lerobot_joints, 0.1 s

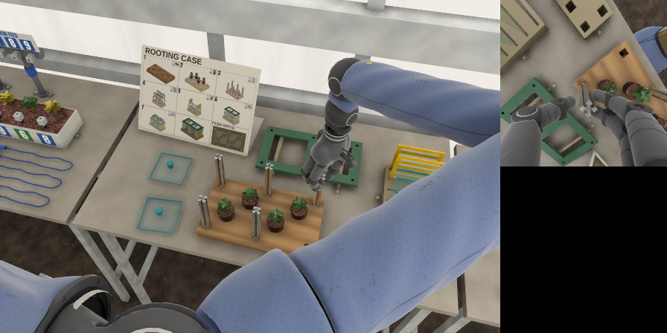R joints 96 47 -119 100 -65 2 3, 747 -343 166, -2 3 -100, -75 66 4, 26, tips 0 -25 176, 15 24 178, -15 23 178. Torso joints 914. Base. Camera 31 -343 1111, 59 17 -79, 27 -96 -1
{"j1.pos": 96.2, "j2.pos": 47.3, "j3.pos": -118.8, "j4.pos": 99.6, "j5.pos": -64.8, "j6.pos": 2.0, "j7.pos": 2.9, "grip.pos": 17, "thumb_x.pos": 0.0, "thumb_y.pos": -25.2, "thumb_z.pos": 176.4, "index_x.pos": 15.2, "index_y.pos": 23.5, "index_z.pos": 178.1, "middle_x.pos": -15.2, "middle_y.pos": 22.7, "middle_z.pos": 178.3, "t1.pos": 914.2, "forward.pos": 0.0, "left.pos": 0.0, "turn_left.pos": 0.0}

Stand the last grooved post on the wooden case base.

{"j1.pos": 96.7, "j2.pos": 47.4, "j3.pos": -119.1, "j4.pos": 99.9, "j5.pos": -64.8, "j6.pos": 2.2, "j7.pos": 3.1, "grip.pos": 20, "thumb_x.pos": 0.0, "thumb_y.pos": -26.4, "thumb_z.pos": 176.3, "index_x.pos": 15.2, "index_y.pos": 26.5, "index_z.pos": 178.1, "middle_x.pos": -15.2, "middle_y.pos": 25.7, "middle_z.pos": 178.3, "t1.pos": 914.4, "forward.pos": 0.0, "left.pos": 0.0, "turn_left.pos": 0.0}
